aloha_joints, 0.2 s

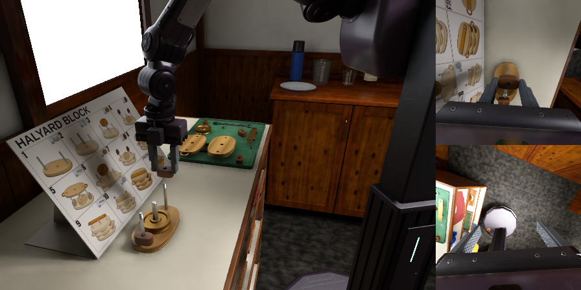R joints 137 34 -123 108 -76 35 157, 457 -165 1243, 0 0 -100, 0 -100 0, 110. L joints 46 135 -113 104 -29 18 38, -7 620 999, 1 0 -100, -41 -91 0, 41. Torso joints 879. Base. Camera -689 613 1371, 89 -16 -42, -18 -98 0
[0.804, 2.354, -1.979, 1.810, -0.504, 0.310, 0.664, 0.37, 2.391, 0.599, -2.144, 1.877, -1.320, 0.606, 2.732, 1.00, 0.879, 0.000, 0.000, 0.000]

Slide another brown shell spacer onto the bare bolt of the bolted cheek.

[0.813, 2.328, -2.006, 1.783, -0.488, 0.303, 0.647, 0.01, 2.390, 0.599, -2.145, 1.875, -1.319, 0.606, 2.730, 1.00, 0.879, 0.000, 0.000, 0.000]
